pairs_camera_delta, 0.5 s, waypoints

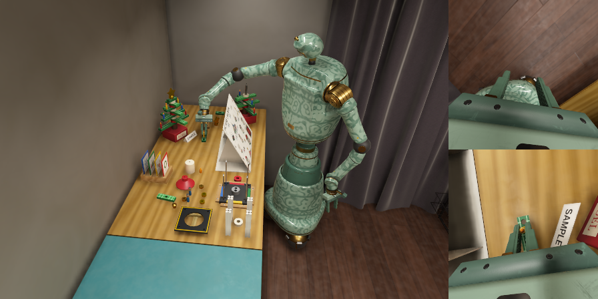R -134 -110 2149, -2 99 13, -100 -2 3, 10. L 677 371 2046, 13 89 43, -87 31 -37, 54. Base. Camera 1954, 0 -83 -56

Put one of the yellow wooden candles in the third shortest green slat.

R: position x=-1 y=+17 z=-8 rotation rx=-0.1 ry=+0.0 rz=+0.5 grip=-10 | L: position x=+0 y=+0 z=+0 rotation rx=+0.0 ry=-0.1 rz=+0.1 | base forward=+0 left=+0 turn_left=+0.0
